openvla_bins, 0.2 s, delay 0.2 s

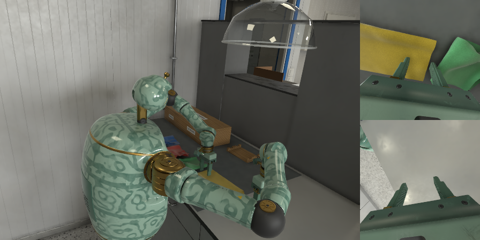R 313 313 950, -6 94 34, 87 -12 47, 68. L 138 276 1371, -3 95 32, -55 -28 79, 52. Base. Camera 1644, 5 -94 -34

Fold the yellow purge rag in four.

128 128 128 128 128 128 158 127 130 129 128 128 128 121 128 128 128
